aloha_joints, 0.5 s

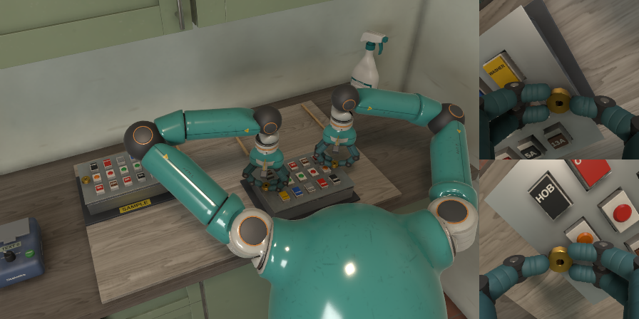R joints 122 48 -57 112 -72 105 -158, 398 -37 992, 0 0 -100, 29 96 0, 17, tips 0 -18 130, 12 16 131, -12 16 131. L joints 150 84 -89 138 -56 86 159, 320 173 992, 1 0 -100, 23 97 1, 17, tips 0 18 129, 12 -16 130, -12 -16 131. Torso joints 368. Base. Camera -562 257 1880, 75 -1 -66, -4 -100 -3
[2.625, 1.466, -1.557, 2.405, -0.975, 1.498, 2.772, 0.14, 0.000, 0.018, 0.129, 0.012, -0.016, 0.130, -0.012, -0.016, 0.131, 2.127, 0.841, -0.994, 1.956, -1.261, 1.838, -2.759, 0.13, 0.000, -0.018, 0.130, 0.012, 0.016, 0.131, -0.012, 0.016, 0.131, 0.368, 0.000, 0.000, 0.000]

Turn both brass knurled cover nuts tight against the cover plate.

[2.626, 1.464, -1.562, 2.407, -0.979, 1.495, 2.875, 0.11, 0.000, 0.016, 0.128, 0.012, -0.015, 0.129, -0.012, -0.014, 0.129, 2.118, 0.831, -0.988, 1.953, -1.266, 1.850, -2.854, 0.01, 0.000, -0.014, 0.127, 0.012, 0.012, 0.129, -0.012, 0.013, 0.129, 0.368, 0.000, 0.000, 0.000]
